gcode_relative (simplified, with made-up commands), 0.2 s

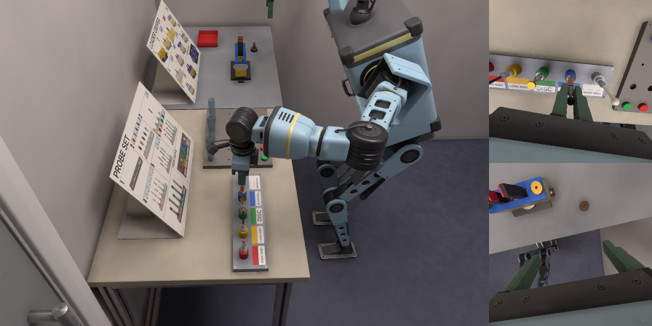R 380 -441 218, 0 0 -100, 0 -100 0, 110. L 510 456 93, 0 -1 -100, -12 -99 1, 11. Base. Camera 516 1237 935, -1 -71 -70, -100 2 0

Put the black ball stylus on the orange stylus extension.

T2 G91 G1 X0.0 Y0.0 Z0.0 A0.0 B0.0 C24.4 S26.1
